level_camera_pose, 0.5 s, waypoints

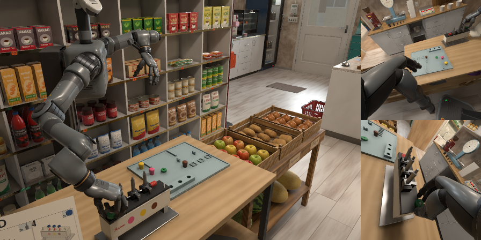R -215 617 705, 0 100 0, 99 0 16, 25, tips 14 25 124, 26 69 125, 6 64 124, -13 40 62. L -194 396 1465, -34 92 -18, -80 -19 56, 96, tips 17 13 122, 29 -106 123, 6 -107 125, -18 -107 121. Base. Camera 1616, 0 40 92, 100 0 0
R446654426500600500599500516025t500500500i500500500m500500500r500500500 L452599616466592482420481556096t500500500i500500500m500500500r500500500 B500500500

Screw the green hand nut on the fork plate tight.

R446654427500600500599500517006t503512497i499489498m500497498r500500503
